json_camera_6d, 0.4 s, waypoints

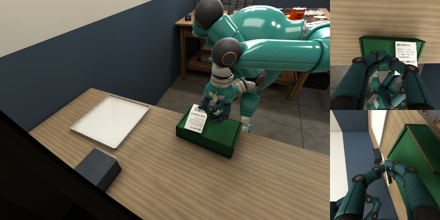R 155 -12 656, -85 50 16, 46 58 67, 0, tips 0 -5 144, 12 5 146, -12 7 146. L 174 28 557, 8 73 67, -85 -30 43, 0, tips 0 5 144, 12 -4 146, -12 -3 146. Base. Camera 576, -8 -73 -67
{"right": {"position": [0.155, -0.012, 0.656], "rotation": [-0.240, -0.644, 0.726, 0.462, 0.582, 0.669], "gripper": 0.000, "thumb": [0.000, -0.005, 0.144], "index": [0.012, 0.005, 0.146], "middle": [-0.012, 0.007, 0.146]}, "left": {"position": [0.174, 0.028, 0.557], "rotation": [-0.524, 0.607, -0.597, -0.848, -0.305, 0.434], "gripper": 0.000, "thumb": [0.000, 0.005, 0.144], "index": [0.012, -0.004, 0.146], "middle": [-0.012, -0.003, 0.146]}, "base": [0.000, 0.000, 0.000]}

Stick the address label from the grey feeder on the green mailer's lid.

{"right": {"position": [0.193, -0.001, 0.640], "rotation": [-0.242, -0.643, 0.726, 0.467, 0.579, 0.668], "gripper": 0.000, "thumb": [0.000, 0.022, 0.125], "index": [0.012, -0.019, 0.132], "middle": [-0.012, -0.017, 0.133]}, "left": {"position": [0.174, 0.028, 0.557], "rotation": [-0.524, 0.607, -0.597, -0.848, -0.305, 0.434], "gripper": 0.000, "thumb": [0.000, 0.005, 0.144], "index": [0.012, -0.004, 0.145], "middle": [-0.012, -0.003, 0.146]}, "base": [0.000, 0.000, 0.000]}
